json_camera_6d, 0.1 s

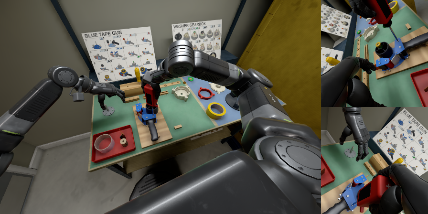R -42 -53 482, -7 66 75, -70 -56 44, 34, tips 5 20 123, 22 67 125, 7 72 125, -11 44 56, -22 42 51. L -236 -17 553, 0 63 78, -84 42 -34, 84, tips 15 3 125, 24 -97 126, 6 -97 125, -10 -40 66, -21 -39 60. Base. Head -22 51. Camera 577, 0 -63 -78
{"right": {"position": [-0.042, -0.053, 0.482], "rotation": [-0.706, 0.496, -0.505, -0.705, -0.559, 0.436], "gripper": 0.034, "thumb": [0.005, 0.020, 0.123], "index": [0.022, 0.067, 0.125], "middle": [0.007, 0.072, 0.125], "ring": [-0.011, 0.044, 0.056], "little": [-0.022, 0.042, 0.051]}, "left": {"position": [-0.236, -0.017, 0.553], "rotation": [0.546, 0.653, -0.525, -0.838, 0.424, -0.344], "gripper": 0.084, "thumb": [0.015, 0.003, 0.125], "index": [0.024, -0.097, 0.126], "middle": [0.006, -0.097, 0.125], "ring": [-0.010, -0.040, 0.066], "little": [-0.021, -0.039, 0.060]}, "base": [0.000, 0.000, 0.000], "head": [-0.388, 0.885]}

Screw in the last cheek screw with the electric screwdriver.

{"right": {"position": [-0.041, -0.050, 0.487], "rotation": [-0.722, 0.497, -0.482, -0.690, -0.568, 0.448], "gripper": 0.019, "thumb": [0.021, 0.072, 0.099], "index": [0.020, 0.042, 0.115], "middle": [0.005, 0.047, 0.115], "ring": [-0.010, 0.043, 0.055], "little": [-0.021, 0.042, 0.051]}, "left": {"position": [-0.236, -0.017, 0.553], "rotation": [0.546, 0.653, -0.525, -0.838, 0.424, -0.344], "gripper": 0.084, "thumb": [0.015, 0.003, 0.125], "index": [0.024, -0.097, 0.126], "middle": [0.006, -0.097, 0.125], "ring": [-0.011, -0.040, 0.066], "little": [-0.021, -0.039, 0.060]}, "base": [0.000, 0.000, 0.000], "head": [-0.387, 0.885]}
